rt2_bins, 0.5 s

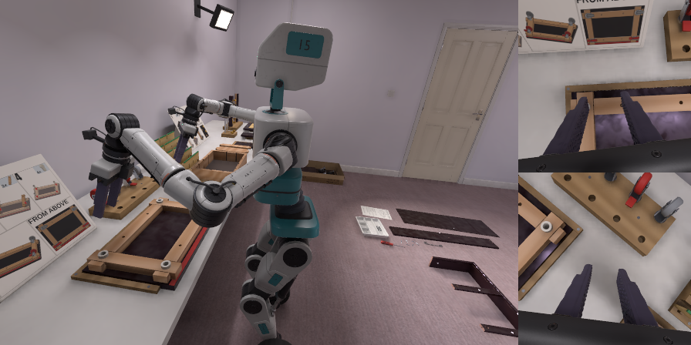R 486 -56 170, 31 15 -94, 43 -90 0, 40. L 547 381 170, 34 -1 -94, -2 -100 0, 51. Base. Camera 108 993 569, 1 -92 -39, -100 -3 6

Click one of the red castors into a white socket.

0 128 128 128 128 128 128 176 128 128 128 128 128 128 153 128 128 106
